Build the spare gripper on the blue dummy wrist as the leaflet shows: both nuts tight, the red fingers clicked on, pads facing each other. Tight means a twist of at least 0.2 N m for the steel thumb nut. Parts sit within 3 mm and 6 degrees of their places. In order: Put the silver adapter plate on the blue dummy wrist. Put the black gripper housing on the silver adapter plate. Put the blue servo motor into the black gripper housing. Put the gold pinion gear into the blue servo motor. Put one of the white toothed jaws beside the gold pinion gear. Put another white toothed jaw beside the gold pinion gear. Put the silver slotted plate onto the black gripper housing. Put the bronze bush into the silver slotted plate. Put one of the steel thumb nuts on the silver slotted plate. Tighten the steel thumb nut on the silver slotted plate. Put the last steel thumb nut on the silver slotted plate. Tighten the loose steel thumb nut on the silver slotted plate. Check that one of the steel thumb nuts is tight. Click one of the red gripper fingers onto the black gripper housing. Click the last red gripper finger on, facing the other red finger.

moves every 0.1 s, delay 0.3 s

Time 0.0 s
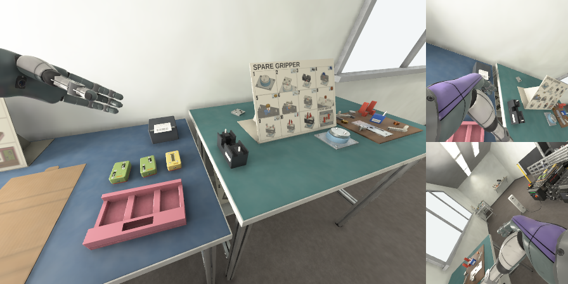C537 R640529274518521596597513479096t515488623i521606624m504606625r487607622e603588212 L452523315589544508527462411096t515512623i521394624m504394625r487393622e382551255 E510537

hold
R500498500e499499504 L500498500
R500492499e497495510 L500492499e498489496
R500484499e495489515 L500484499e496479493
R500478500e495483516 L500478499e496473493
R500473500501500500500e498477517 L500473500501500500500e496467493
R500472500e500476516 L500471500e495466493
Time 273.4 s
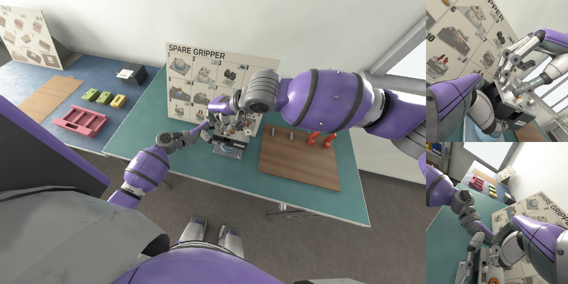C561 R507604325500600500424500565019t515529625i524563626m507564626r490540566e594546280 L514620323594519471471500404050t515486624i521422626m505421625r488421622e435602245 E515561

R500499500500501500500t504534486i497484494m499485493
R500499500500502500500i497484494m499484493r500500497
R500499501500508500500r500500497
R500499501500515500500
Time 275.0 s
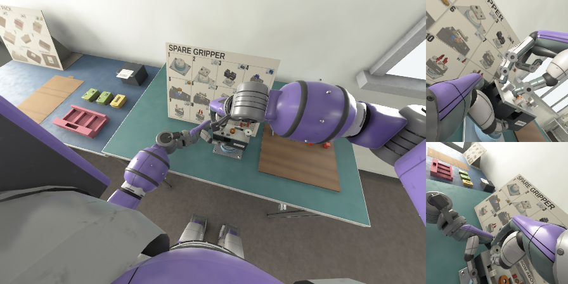C561 R507604325499600500457500590016t512531624i524560625m507564625r490543556e590553280 L514620323594519471470500405050t515486624i521421626m504421625r487421622e435602246 E515561

hold
hold
R502500501500504499500t511533485
R502500501500507499500
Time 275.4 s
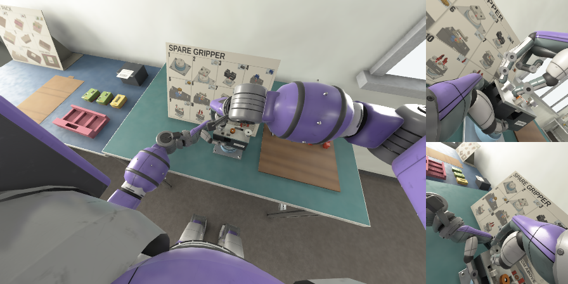C561 R507604325499600500464500593015t512531624i524560625m507563625r490543556e589553281 L514620323594519471470500405050t515486624i521421626m504421625r487421622e435602246 E515561

R502500501500506500500
Rt512533486i497484494
hold
hold
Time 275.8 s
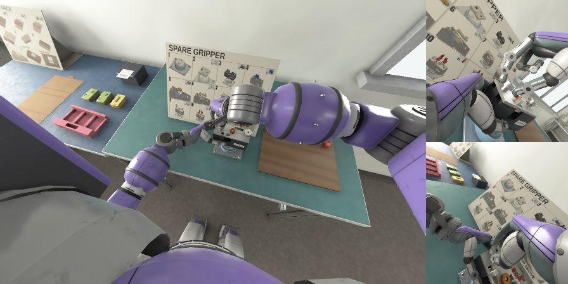C561 R507604325500600500470500595015t512531624i524560625m507563625r490543556e588554281 L514620323594519471470500405050t515486624i521421626m504421625r487421622e435602246 E515561

R501500501500504499500t513533485i495484493
R501500500500507499500
R501500500500506499500
hold
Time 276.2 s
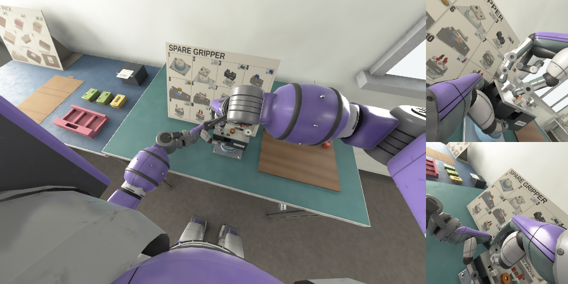C561 R507604325499600500471499596015t513531624i526560626m507563625r490543556e588554281 L514620323594519471470500405050t515486624i521421626m504421625r487421622e435602246 E515561

hold
R502500501499504500500
R502500501499508500500
Rt514533485m498483492
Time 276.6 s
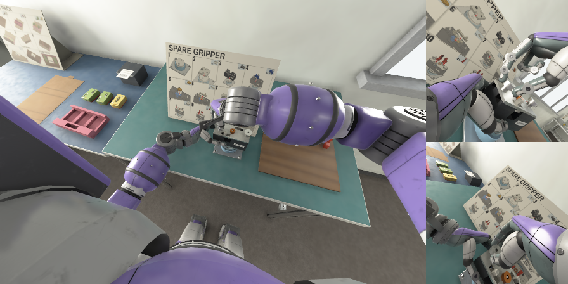C561 R507604325500600501477499597016t513531624i524561625m507563625r490543556e587555282 L514620323594519471470501405050t515486624i521421626m504421625r487421622e435602246 E515561

R502500500
hold
hold
R502500500500505499500
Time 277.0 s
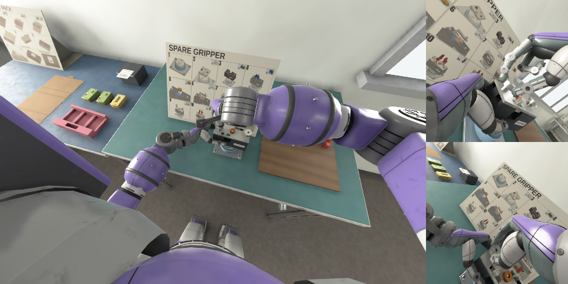C561 R507604325499600500483500599016t513531624i524561625m507563625r490543556e586556282 L514620323594519471470501405050t515486624i521421626m504421625r487421622e435602246 E515561

R502500500500508499500
R502500500500507500500
hold
hold
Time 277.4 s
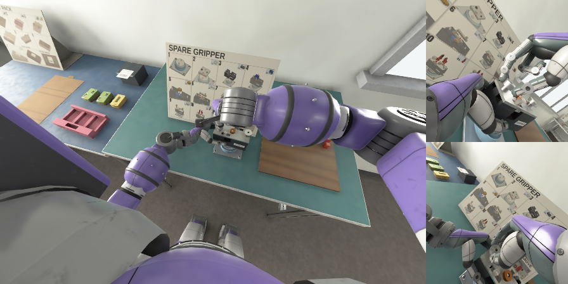C561 R507604325500600500487500599016t514531624i524562626m506563625r490543556e585556282 L514620323594519471470501405050t515486624i521421626m504421625r487421622e435602246 E515561

R503500501500505499500
R503500501500508499500 Lt499463490m501511497r501506499
hold
R502500500499503499500t514534485i497482493
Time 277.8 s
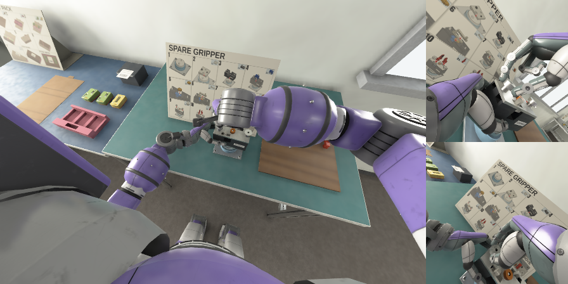C561 R507603325499600501491499600016t514531624i524562626m506563625r490543556e584557282 L514620323594519471470501405050t515486624i521421626m504421625r487421622e435602246 E515561

hold
hold
R500500500500495500500t510526490i496486495m499488495
R498499500500490500500t503509498i498495499m500497499e507493500
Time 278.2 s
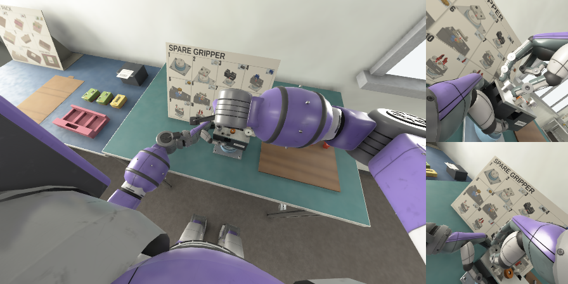C561 R507603325500600500497500600016t515531624i525562626m506563625r490543556e583558283 L514620323594519471470500405050t515486624i521421626m504421625r488421622e435602246 E515561

R498499499500489500500t499499500i499500500m501502501
R499499499500491500500t499500500
R499499499500494500500t499500500i500500499m501502500
R499500500t500499499i500501499m500501499
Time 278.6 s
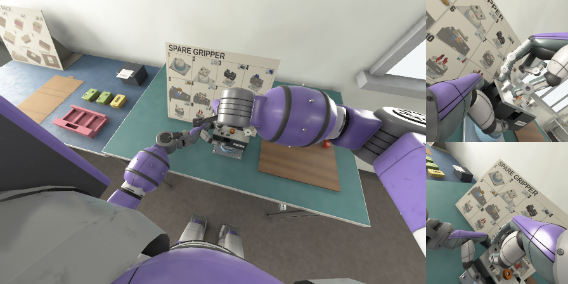C561 R507603325500600500488500599017t516530625i525563626m505562625r490543556e584556282 L514620323594519471470500405050t515486624i521421626m504421625r488421622e435602246 E515561

Rt500496499i500504499m500505499r500500501
Rt500492499i499508499m500508499r500498505
Rt500494500i499506500m500506500r500499505
Rt500498500i499502500m500501500r500499505
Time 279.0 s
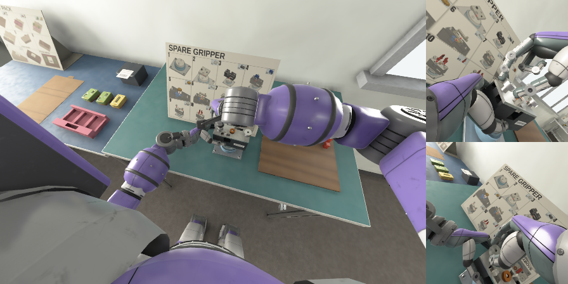C561 R507603325500600500481500598021t515528625i525564625m506565625r490543556e586555282 L514620323594519471470500404050t515486624i521422626m504421625r488421622e435602246 E515561

Rr500499505
R500499500r500499505
R500493500
R500486500
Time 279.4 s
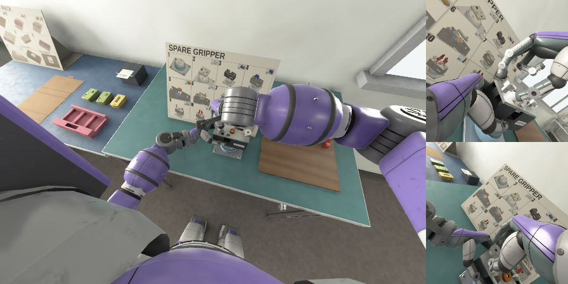C561 R507603325500600500481500598033t515523624i524570625m506571625r490541562e586555282 L514620323594519471470500404050t515486624i521422626m504421625r488421622e435602246 E515561

R500479500
R500477500
R500484500
hold
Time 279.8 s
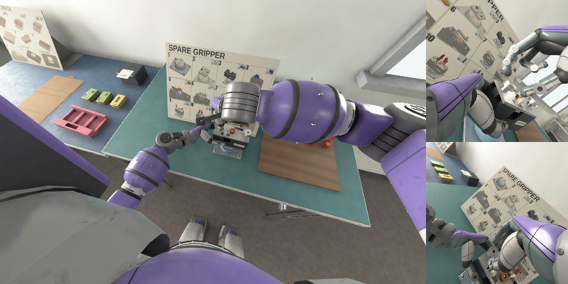C561 R507599324500600500481500598032t515523624i524570625m506570625r490540566e586554282 L514620323594519471470500404050t515486624i521422626m504421625r488421622e435602246 E515561

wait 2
Ri499502501m500499500
Rt500492502i498511503m499492496
Rt500479502i496522502m499477477
Rt501471500i496529499m499477462 Lt501463490i499521496
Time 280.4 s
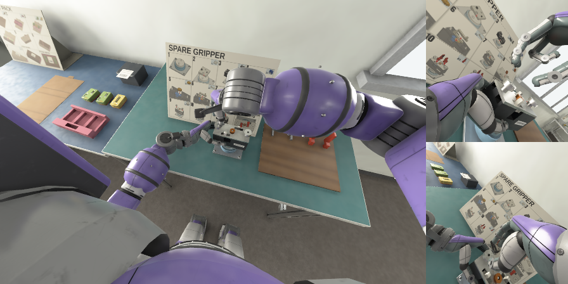C561 R507594324500600500481500598032t515523624i524570625m506570625r490540566e586551284 L514620323594519471470500404050t515486624i521422626m504421625r488421622e435602246 E515561

Rt501473497i495524496m502486462
Ri495513497m501497476
Rt500493498i496505498m500498490
Rm500499494
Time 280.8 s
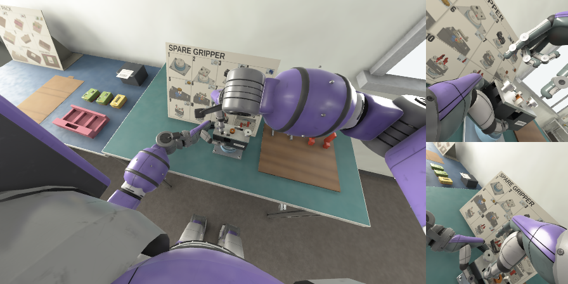C561 R507594324500600500481500598057t515499626i520597626m506545593r490540566e586551284 L514620323594519471470500404050t515486624i521421626m504421625r488421622e435602246 E515561

hold
R508499500502501500500t500505501i500490502
R522497500506503499500t500510501i500488502e519496489
R539498500510505499500t500512501i500488501e533497479
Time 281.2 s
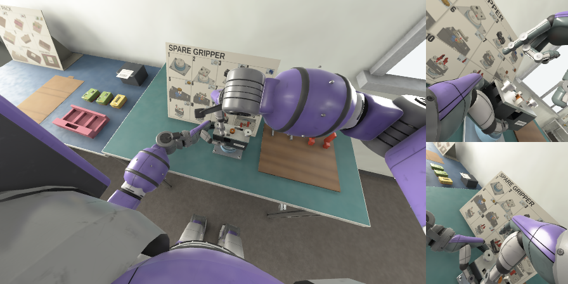C561 R507594324500600500481500598071t515488623i515606624m506543576r490540566e586551284 L514620323594519471470500404050t515486624i521421626m504421625r488421622e435602246 E515561

R552502500513506500500t500513500i500489500e542500467
R560508500513507500500t500512500i500489500e545503457
R563509500512508500500t500512500i500489500e543501450
R565510501509508501500t500513500i500489500e540498447
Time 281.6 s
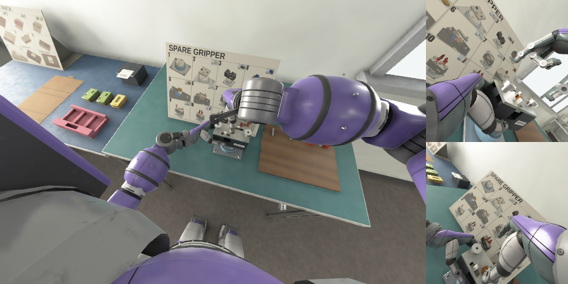C561 R518593325501599511486489598053t516499624i515592626m506544575r490540566e593550279 L514621323594519471470500404050t515486624i521421626m504421625r488421622e435602245 E515561

R566511501506508502500t500511500i500489500e535493447
R567512502503508502500t500510500i500495500e529489450
R567512503499508502500t500502500i500495500e523485456
R565513503495508503500t500502500e517483465
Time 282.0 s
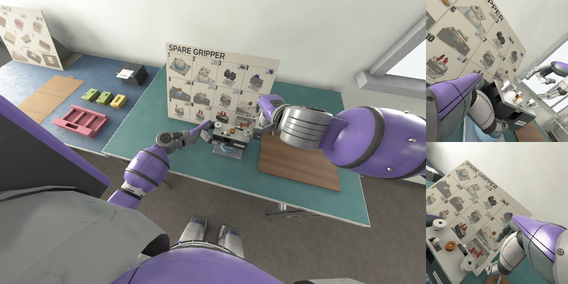C561 R544597326502597526497474597031t515515624i515578626m506544575r490540566e611550259 L514620323594519471470500404050t515486624i521421626m504421625r488421622e435601245 E515561

R566512504491508503500t500501499i500495499
R565511505487508503500t501511498i501488497m500500498r500500498
R562512505485508503500t500501500i500498500m501500500r500500501
R557513505484507503500t500506499i500495499m500500499r500500499
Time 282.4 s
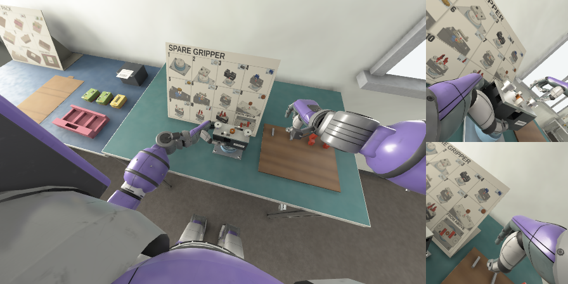C561 R572602326501597522509478597022t515520624i516572626m506543574r490540566e621545241 L514620322594519471470500404050t515486624i521421626m504421625r488421622e435602245 E515561

R549513504485506503500t499496501i499506501m500500501r500500501
R538511504487505502500
R529512503489504501500e497496513
R518509502493503500500
